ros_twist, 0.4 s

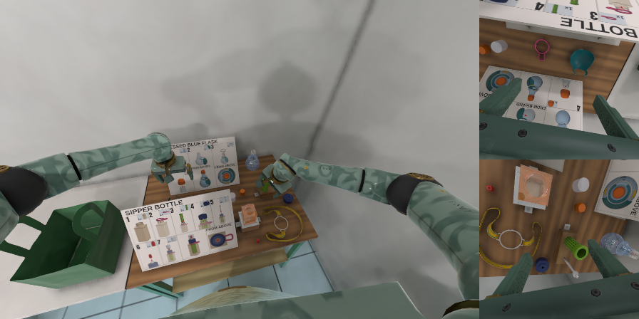R 492 -183 1044, 30 11 -95, 79 52 31, 85. L 543 203 1098, 15 0 -99, -4 100 0, 110. Base. Camera 96 -10 1628, 70 -8 -71, -12 -99 0

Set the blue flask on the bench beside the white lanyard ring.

right_twist: {linear: {x: 0.185, y: -0.046, z: 0.007}, angular: {x: 0.89, y: -0.26, z: -1.50}}
right_gripper: {position: 0.085}
left_twist: {linear: {x: 0.002, y: -0.001, z: -0.002}, angular: {x: 0.00, y: 0.00, z: 0.00}}
left_gripper: {position: 0.110}
cmd_vel: {linear: {x: 0.000, y: 0.000}, angular: {z: 0.000}}
